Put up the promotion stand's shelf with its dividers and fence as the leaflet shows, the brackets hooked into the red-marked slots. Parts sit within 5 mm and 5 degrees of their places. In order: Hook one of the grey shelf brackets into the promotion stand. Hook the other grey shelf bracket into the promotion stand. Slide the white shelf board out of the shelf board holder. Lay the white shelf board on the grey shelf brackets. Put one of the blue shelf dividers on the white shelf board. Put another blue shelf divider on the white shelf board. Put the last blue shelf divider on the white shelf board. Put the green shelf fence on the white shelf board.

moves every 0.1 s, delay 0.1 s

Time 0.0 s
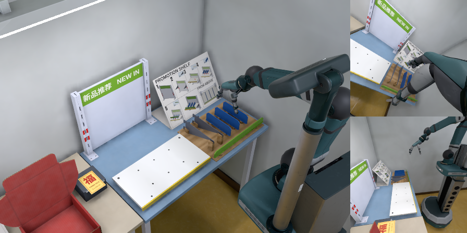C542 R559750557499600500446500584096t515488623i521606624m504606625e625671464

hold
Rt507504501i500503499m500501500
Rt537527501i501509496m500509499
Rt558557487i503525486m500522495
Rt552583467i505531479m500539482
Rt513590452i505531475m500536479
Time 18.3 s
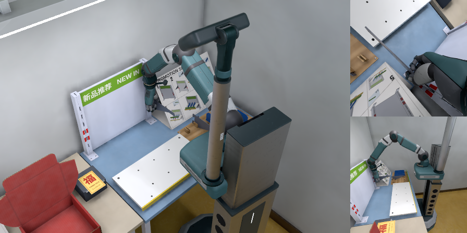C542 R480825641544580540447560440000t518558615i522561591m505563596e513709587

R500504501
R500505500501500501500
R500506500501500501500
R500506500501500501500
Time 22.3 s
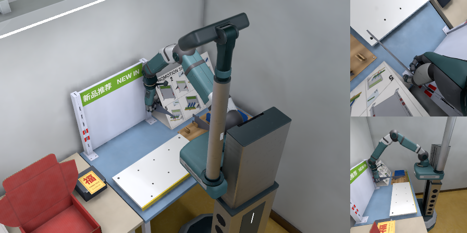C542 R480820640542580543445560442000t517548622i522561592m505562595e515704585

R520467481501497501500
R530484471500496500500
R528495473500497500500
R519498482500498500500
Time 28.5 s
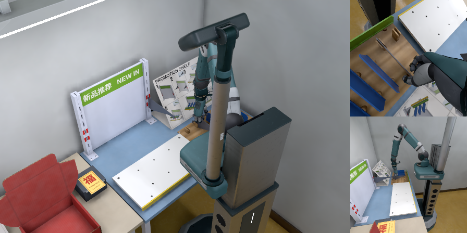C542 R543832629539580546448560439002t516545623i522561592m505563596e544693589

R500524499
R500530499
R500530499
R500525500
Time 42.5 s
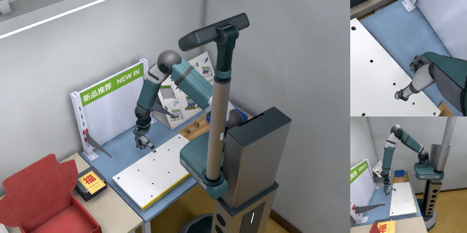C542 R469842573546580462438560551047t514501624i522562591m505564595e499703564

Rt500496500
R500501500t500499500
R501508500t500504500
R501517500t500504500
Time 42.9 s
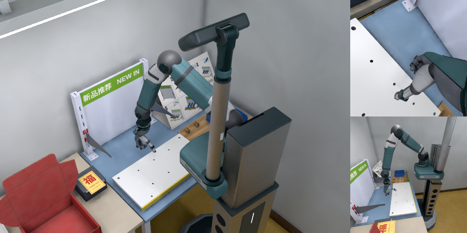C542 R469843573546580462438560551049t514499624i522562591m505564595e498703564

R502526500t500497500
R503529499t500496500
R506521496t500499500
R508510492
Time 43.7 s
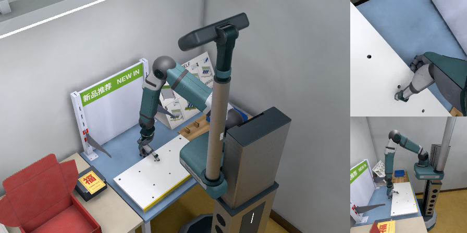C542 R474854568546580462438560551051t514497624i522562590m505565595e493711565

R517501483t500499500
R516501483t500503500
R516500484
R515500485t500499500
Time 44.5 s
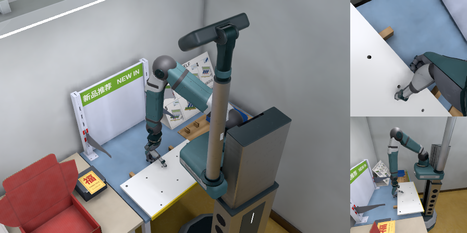C542 R483853559546580462438560551049t514499625i522562590m505564595e494708561

R502472501500518500500t500498499
R505478500500533500500t500499500
R507484500500543500500t500497500
R507487500500546500500t500499500
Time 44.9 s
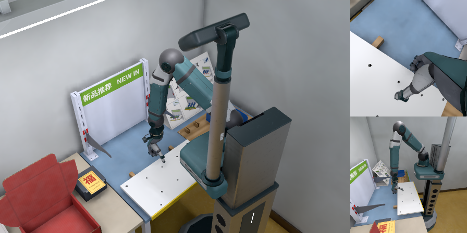C542 R483843559531580449457560568049t514498624i522562590m505563595e501698559

R508489501499547499500t500502500
R507489501499546499500
R506490501500542500500t500499500
R506492501500536500500t500498500
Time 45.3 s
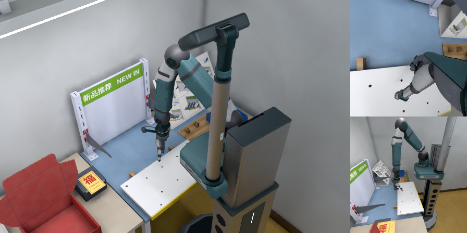C542 R485838559494580440508560579048t514500624i522562590m505563595e506693559

R504495501500526500500t500501500
R502497502500516500500
R501498501500508500500t500499500
R501499500500504500500t500499500
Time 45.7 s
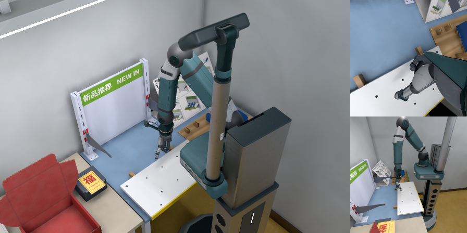C542 R486836560474580446534560572048t514500625i522562590m505563595e509690558

Rt500502500
Rt500503500
Rt499498499
Rt500498500
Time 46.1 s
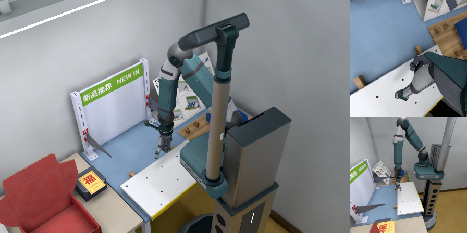C542 R486836560473580446535560572047t514501625i522562590m505563595e509690557

Rt500501500
Rt501505500
Rt501504500
Rt500496500
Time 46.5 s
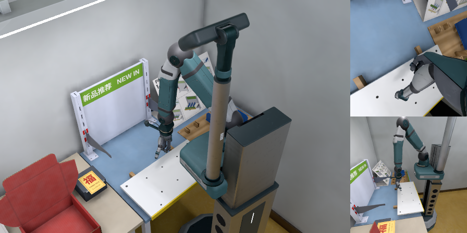C542 R486836560473580446535560572045t515502624i522562590m505563595e509690557

Rt500494500i500499501
Rt501494500i500501510m500501503
Rt501495499i499512527m500508514
Rt502493499i499532533m500523525
Rt500492499i499538523m499534525
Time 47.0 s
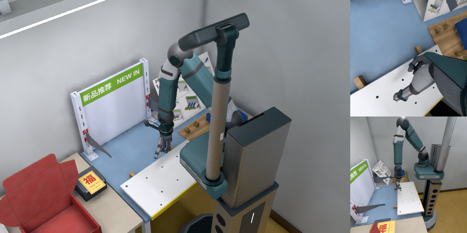C542 R486836560473580446535560572058t515494624i522568610m505567604e509690557

Ri499531506m500532515
hold
Ri500506498m500511501
hold
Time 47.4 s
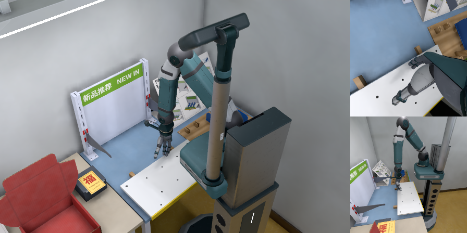C542 R486836560473580446535560572096t515488623i521604624m504602625e509690557

Ri500501500
B498500498
B492500492
B483500482
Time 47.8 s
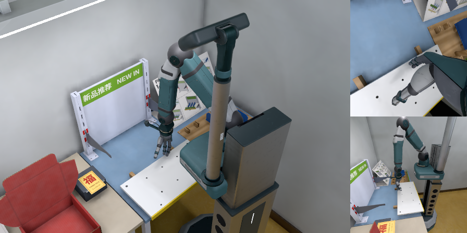C542 R486836560473580446536560571096t515488623i521606624m504606625e510690557

B473501471
R502499500 B463501460
B455502452
B447503444
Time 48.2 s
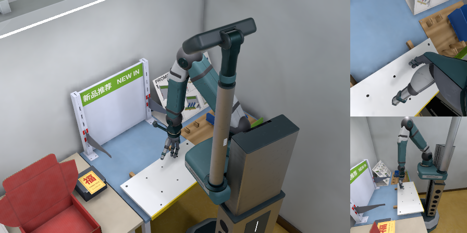C542 R497836557468580449542560568096t515488623i521606624m504606625e518690553

B441503437
B435504432
B432505427
R500500500 B429505424
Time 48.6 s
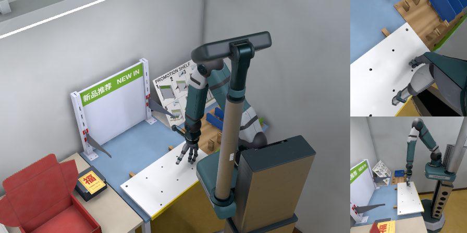C542 R518836548459580456554560559096t515488623i521606624m504606625e537690541

B428505425
R500500500 B427505425
B429505426
B433505429
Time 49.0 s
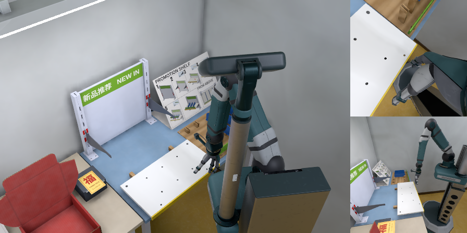C542 R540836532450580466565560546096t515488623i521606624m504606625e557690521

B438504434
B443504441
R499500500 B450503448
B458502456
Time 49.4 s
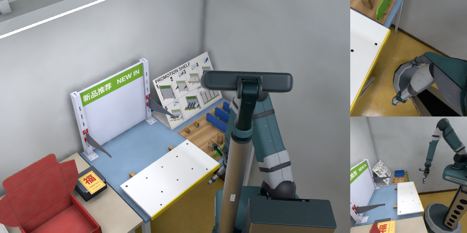C542 R556835513444580477574560531096t515488623i521606624m504606625e572690496

B467502466
B476501475
B486501486
R499500501
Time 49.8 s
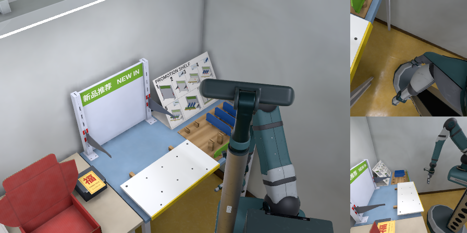C542 R561835505443580481576560526096t515488623i521606624m504606625e576690487

hold
hold
hold
R500500499
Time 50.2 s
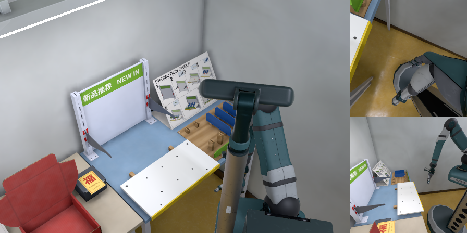C542 R561836505443580481576560526096t515488623i521606624m504606625e576690486

hold
hold
hold
hold
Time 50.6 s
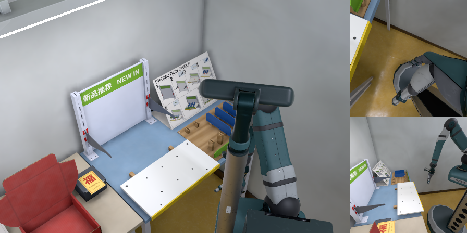C542 R561836505443580481576560525096t515488623i521606624m504606625e576690487

hold
R497503503502502501500t500510501i500492501m500493500
R492507507505505502500t500517501i500483501m500487500
R486513512508508503500t500516501m500487500
R481517516510511505500t500513500i500487500m500487500
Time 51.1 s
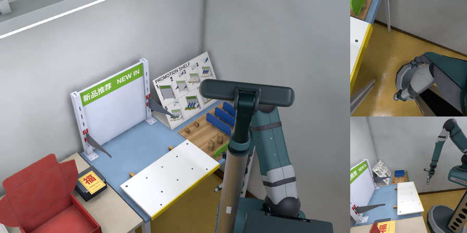C542 R558838508440579490576560524076t515502624i521591625m504595625e573693489

R477520519512514507500t500514500i500487500m500487500
R473522521514517510500t500514500i500487500m500488500
R471522520515518513500t500513500i500487500m500488500
R470521516514518516500t500509500i500495500m500488500
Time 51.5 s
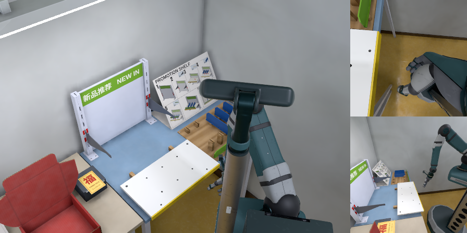C542 R548846516432572514573565520050t515515624i521578625m504582625e567700494

R470519512514518518500t500502500i500496500m500494500
R471517507512518521500t500502500i500497500m500495500
R472514502511517524500m500499500
R473512496510516526500t501514497i500491498m500496499
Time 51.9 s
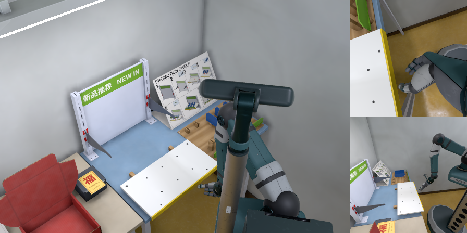C542 R534853522423543547555582516036t515521624i521572625m504573625e552721500

R476510490508515528500t500505499i500497500m500498500
R479508485506513530500t501515497i500491498m500494499
R482505484504511529500t499494502i500504502m500500501
R486503485502508525500i500505501
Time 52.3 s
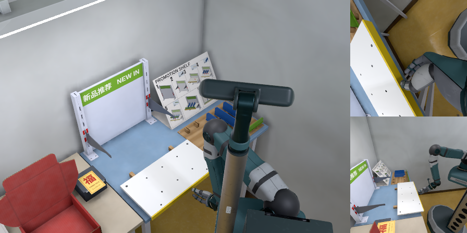C542 R526855518423511562526595516020t516532622i521565624m504569624e542736499

R490502488500505518500t499490502
R494502492500503512500
R497501496500501506500
R498500498
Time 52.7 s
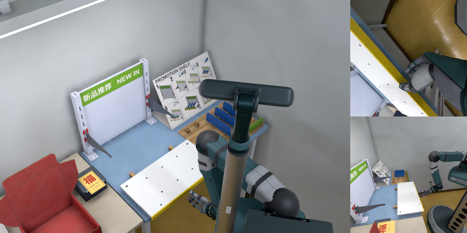C542 R523855515427493568504599515033t515523625i521572625m504571625e536748496

R499500499500500501500
hold
hold
hold
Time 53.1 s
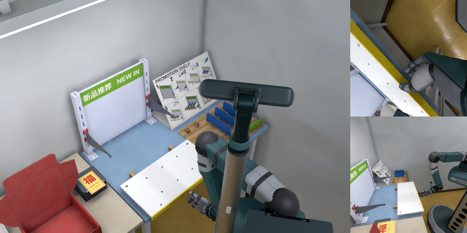C542 R523855514427492568503599515034t515522625i521572625m504571625e536749496

hold
R495499504
R491499509
R488499512
R488498512
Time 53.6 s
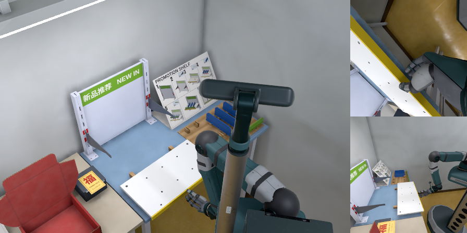C542 R520855517427492568503599515034t515522625i521572625m504571625e536747496

R490495510501499500500
R494493507
R497491504500500500500
R499491501
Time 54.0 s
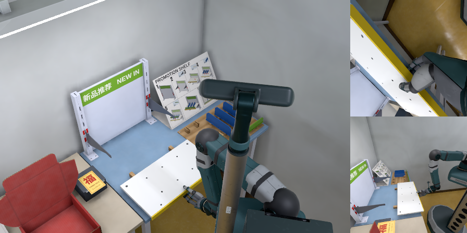C542 R517853520426491567503599516034t515522625i521572625m504571625e536744496

R503495497
R505498494i500499500
R508499492i500496500
R509499490
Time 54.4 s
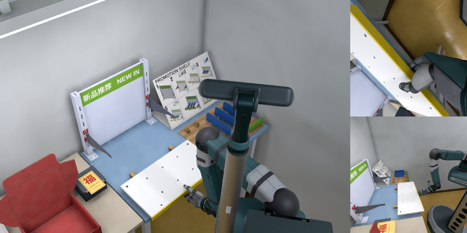C542 R518851519426491567502599515036t515522625i521575626m504571626e536742495

R509499490i500494499
R508499490
R508500492i500493499
R506500495i500493499
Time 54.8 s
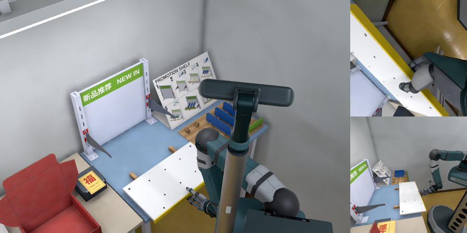C542 R520851515426492567502599515036t515522625i521574626m504572626e536744495

R500500501i500493499
R495501506i500493499
R492500510i500494499
R491500511i500496499
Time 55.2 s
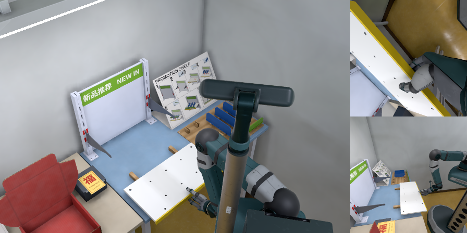C542 R519852517426491567502599515033t515522625i521569625m504571626e536744495

R491500511i500498499
R492500509
R495499506i499500500
R498499503
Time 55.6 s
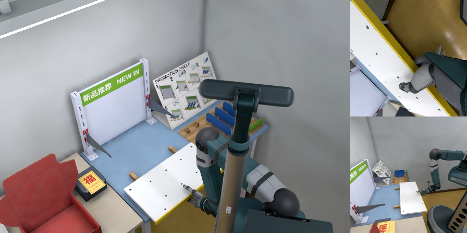C542 R516852520426492567503599515033t515522625i521569625m504571626e536743495

R499499502i499500500
Ri500499500
Ri501500500
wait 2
R500500499502500501500t500506500i500501500m500494500
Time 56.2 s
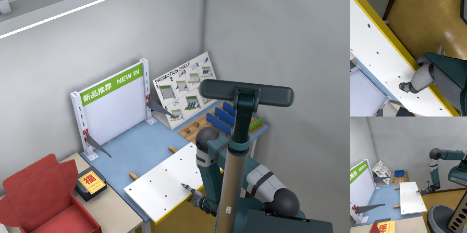C542 R516852521426492567503599515034t515522625i521571625m504571626e536742495

R501500499503500503500
R501500499504500504500t500506500m500494500
R501500499504500504500t500505500i500501500m500500499
R501500499505500504500t500505500
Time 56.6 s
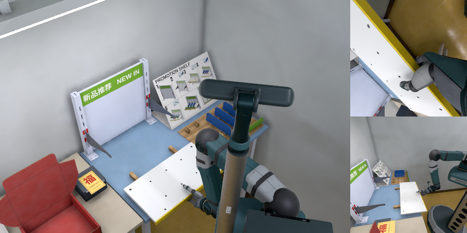C542 R516851521427486567499598520027t515528625i521572625m504568626e535746496

R501500499505500504500
R501500499505500504500t500505499
R501500499504500504500t500505500i500500501
R501500499504500504500i500501500m500499500
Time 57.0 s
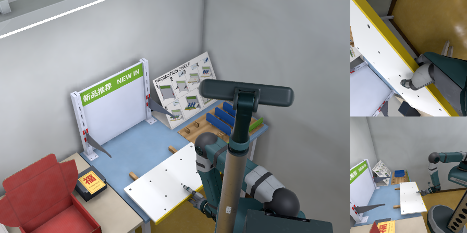C542 R516851520428477565493596526024t515533624i521574625m504571626e535752496

R501501499504500504500t500503500
R501500499505500504500t500504500
R501500499505500504500t500504500m500498499
R501500499504500504500
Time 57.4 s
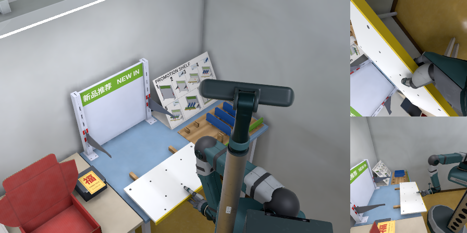C542 R517851520429470564488594531021t515537624i521575625m504572626e535756496

R501501499503500503500t500504500
R501500500502500502500t500501500m500498499
Rt501508497i500494500m500495499
Rt502519491i499486497m500491497
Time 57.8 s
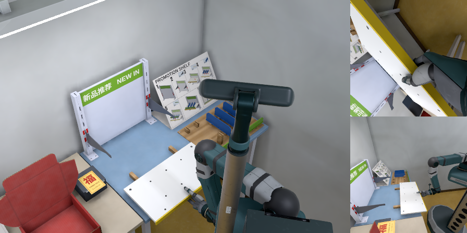C542 R517851520431464563484592535017t515541625i521575625m504572626e535760496

Rt504529483i499478494m501487495
R500498499t504529483i499477493m501487495
R500491499501500501500m501486495
R500483499502500502500
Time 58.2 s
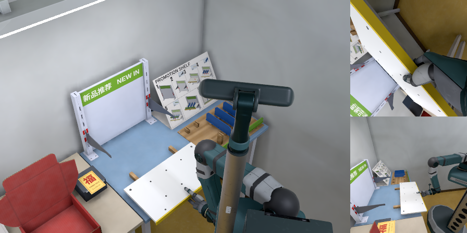C542 R517851520431465563485592535010t517546622i521572625m504570625e535760496

R500476500503500503500t503527484
R500472500504500503500
R500474501505500503500
R500478501504500503500
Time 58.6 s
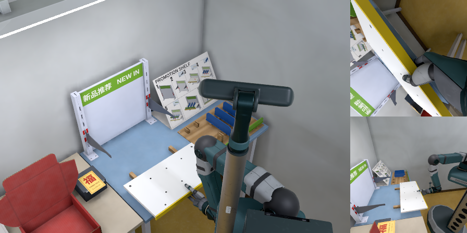C542 R517844519431463562483592536011t518546622i520573625m504571625e535753496

R499485501503500503500
R499491500t500527484m500487496
R500496500503500502500
hold
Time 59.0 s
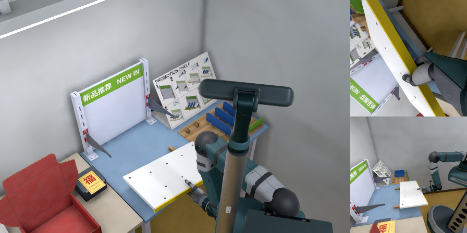C542 R517838519432461562482591537011t518546622i520573625m504570625e535748496

hold
hold
Rt499527485
hold
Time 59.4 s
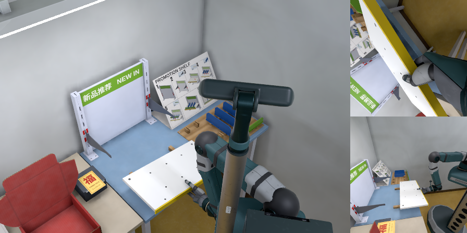C542 R517838519432461561482591538011t518546622i519573625m503570625e535748496

hold
R498488503
R495477506
R490463510
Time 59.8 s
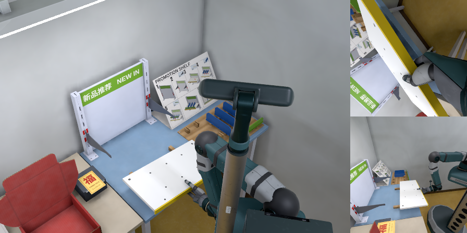C542 R517837520432461562482591538011t517546622i519573625m503571625e535747496

R488453512
R485445516503500503500
R483444518
R478448524t499527484i501476493
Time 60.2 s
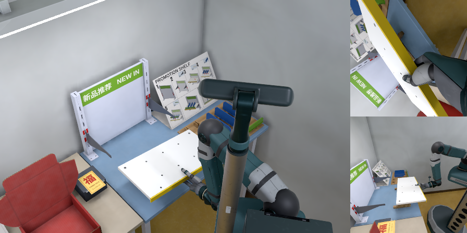C542 R512819525432461561482591538011t517546622i519573625m503570625e538727493

R473455529
R467467536503500502500
R463479541
R460489544503500502500
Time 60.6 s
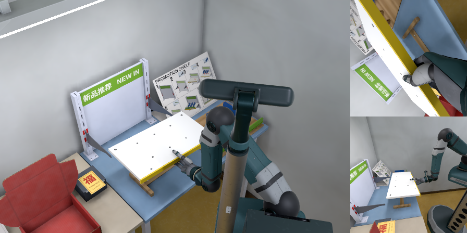C542 R499801538432459561481590539011t516546622i520573625m503571625e544708486

R459494544t499527485i500477494
R459496544
R460496544
R460496544
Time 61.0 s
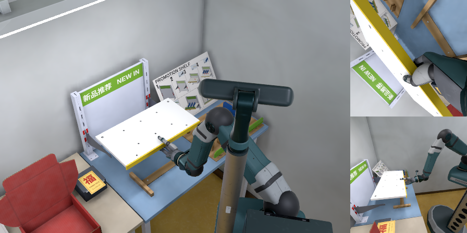C542 R484799554432458560480590539011t516546622i520573625m503571625e543712487

R461498542
R467505535
R476513527
R487518515
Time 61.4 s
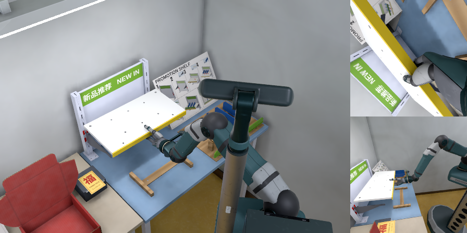C542 R467801572432458560480590539011t516546623i520573625m503571625e538724492

R495518507
R499516502
R499512501
R499507501
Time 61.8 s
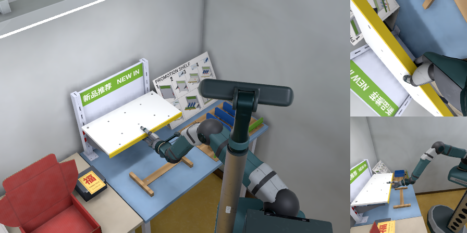C542 R464808576432459560480590539011t516546623i520573625m503571625e537731493

hold
hold
hold
R501498500503500502500
